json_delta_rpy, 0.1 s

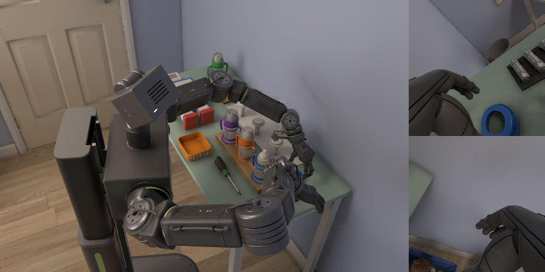R 520 -85 203, 0 0 -100, 100 0 0, 80, tips 13 -7 104, 18 86 105, 3 86 105, -11 86 102, -24 85 87. L 616 197 58, 0 0 -100, -50 87 0, 74, tips 12 4 104, 20 -83 106, 6 -83 106, -8 -34 55, -18 -33 49. Base. Camera 150 -780 1147, 8 74 -67, 100 -10 0

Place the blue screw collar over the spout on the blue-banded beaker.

{"right": {"grip": 1.00}}
